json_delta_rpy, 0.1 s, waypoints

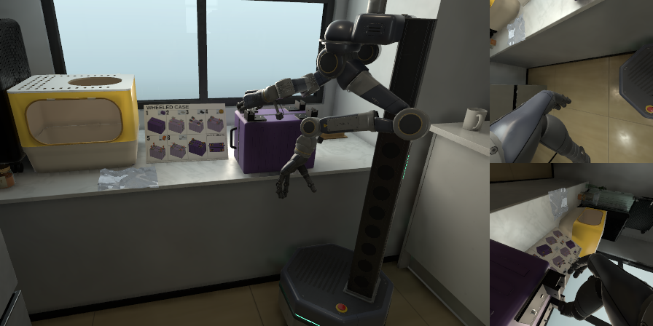R 500 26 993, 54 -67 -51, 75 66 -7, 54, tips 15 12 125, 24 81 126, 6 81 125, -10 42 61, -21 39 56. L 128 306 812, -44 26 -86, -90 -4 44, 96, tips 15 12 123, 21 -106 124, 4 -106 125, -13 -107 122, -28 -104 102. Base. Camera -232 1310 1392, 46 -79 -41, -86 -51 3

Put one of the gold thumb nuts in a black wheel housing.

{"right": {"position": {"x": -2.2, "y": 4.1, "z": 8.7}, "rotation": {"roll": 0.6, "pitch": 0.2, "yaw": -0.1}, "thumb": {"thumb_x": -0.3, "thumb_y": 0.2, "thumb_z": 0.0}, "index": {"index_x": 0.5, "index_y": -0.1, "index_z": 0.0}, "middle": {"middle_x": 0.0, "middle_y": 0.2, "middle_z": 0.0}, "ring": {"ring_x": 0.0, "ring_y": -2.1, "ring_z": 3.8}, "little": {"little_x": 0.0, "little_y": 0.4, "little_z": 1.5}}, "left": {"position": {"x": 0.4, "y": -0.9, "z": 0.1}}, "base": {"forward": 0.0, "left": 0.1, "turn_left": 0.0}}
